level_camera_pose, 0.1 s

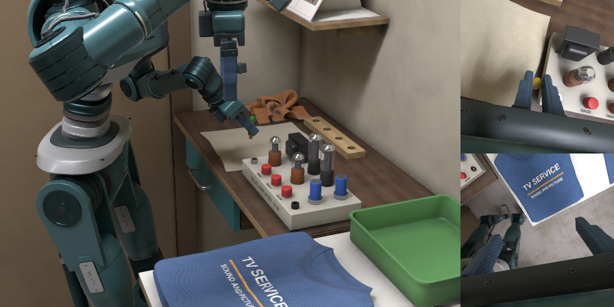R -6 358 1086, 0 100 1, 5 1 -100, 110. L 47 653 1607, 60 77 24, 36 1 -93, 14. Base. Camera 1567, 0 41 91, 100 1 0
R499589522500600501505501400110 L512663652560577524536501407014 B500500500

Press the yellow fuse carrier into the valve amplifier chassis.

R498589522 L512662640562577516523501403000
